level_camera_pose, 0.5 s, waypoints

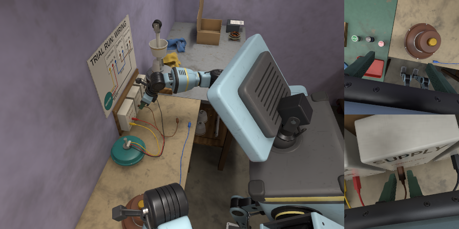R -180 838 878, -47 87 11, 22 -1 98, 24. L -71 624 176, -24 97 5, 23 0 97, 110. Base. Camera 922, -1 72 69, 100 2 0
R455710470453587511522499598024 L482656294476597505523500597110 B500500500

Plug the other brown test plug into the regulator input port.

R462704468453587515528499596024
